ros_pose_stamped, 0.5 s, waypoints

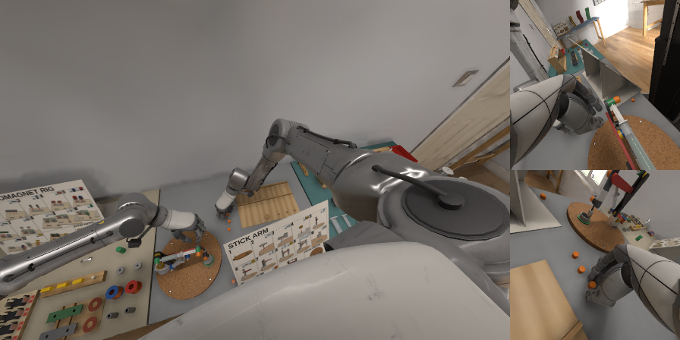R 515 -50 16, 0 0 -100, -33 94 0, 20, tips 16 33 134, 26 68 136, 7 68 135, -11 44 71. L 380 101 212, -21 3 -98, 16 99 -1, 11, tips 16 -37 134, 25 -64 136, 7 -64 135, -11 -65 131. Base. Head -24 52. Camera 124 -30 855, 56 -25 -79, -41 -91 0
right_pose: {position: {x: 0.5147, y: -0.0505, z: 0.0161}, orientation: {x: -0.169, y: 0.986, z: 0.001, w: 0.001}}
right_gripper: {position: 0.0195}
right_thumb: {thumb_x: 0.0156, thumb_y: 0.0325, thumb_z: 0.1344}
right_index: {index_x: 0.0255, index_y: 0.0682, index_z: 0.1357}
right_middle: {middle_x: 0.0070, middle_y: 0.0683, middle_z: 0.1353}
right_ring: {ring_x: -0.0108, ring_y: 0.0435, ring_z: 0.0712}
left_pose: {position: {x: 0.3800, y: 0.1010, z: 0.2117}, orientation: {x: -0.083, y: -0.991, z: -0.006, w: 0.106}}
left_gripper: {position: 0.0110}
left_thumb: {thumb_x: 0.0163, thumb_y: -0.0371, thumb_z: 0.1343}
left_index: {index_x: 0.0251, index_y: -0.0645, index_z: 0.1359}
left_middle: {middle_x: 0.0067, middle_y: -0.0641, middle_z: 0.1353}
left_ring: {ring_x: -0.0112, ring_y: -0.0648, ring_z: 0.1314}
base: {forward: 0.0000, left: 0.0000, turn_left: 0.000}
head: {pan: -0.420, tilt: 0.908}

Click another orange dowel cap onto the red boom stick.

right_pose: {position: {x: 0.5144, y: -0.0503, z: 0.0143}, orientation: {x: -0.169, y: 0.986, z: 0.003, w: 0.001}}
right_gripper: {position: 0.0000}
right_thumb: {thumb_x: 0.0169, thumb_y: 0.0427, thumb_z: 0.1351}
right_index: {index_x: 0.0256, index_y: 0.0566, index_z: 0.1358}
right_middle: {middle_x: 0.0070, middle_y: 0.0583, middle_z: 0.1354}
right_ring: {ring_x: -0.0108, ring_y: 0.0435, ring_z: 0.0713}
left_pose: {position: {x: 0.3807, y: 0.1011, z: 0.2118}, orientation: {x: -0.083, y: -0.991, z: -0.006, w: 0.106}}
left_gripper: {position: 0.0113}
left_thumb: {thumb_x: 0.0167, thumb_y: -0.0371, thumb_z: 0.1343}
left_index: {index_x: 0.0251, index_y: -0.0644, index_z: 0.1359}
left_middle: {middle_x: 0.0069, middle_y: -0.0642, middle_z: 0.1350}
left_ring: {ring_x: -0.0112, ring_y: -0.0652, ring_z: 0.1314}
base: {forward: 0.0001, left: -0.0002, turn_left: 0.000}
